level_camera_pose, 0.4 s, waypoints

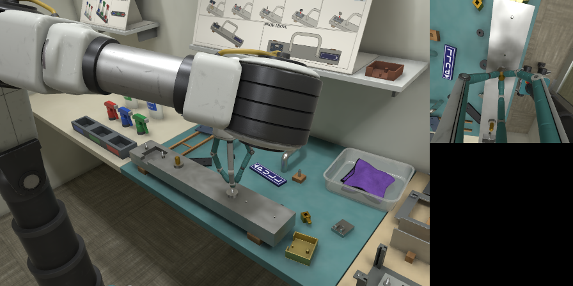R 5 558 716, 0 100 0, -89 0 -45, 10, tips 0 -11 199, 10 6 199, -11 6 199. Base. Camera 672, -4 52 85, 100 8 0
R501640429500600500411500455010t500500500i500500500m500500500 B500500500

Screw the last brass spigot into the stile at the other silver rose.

R501642429500600500417500444000t500508498i489495496m513492495
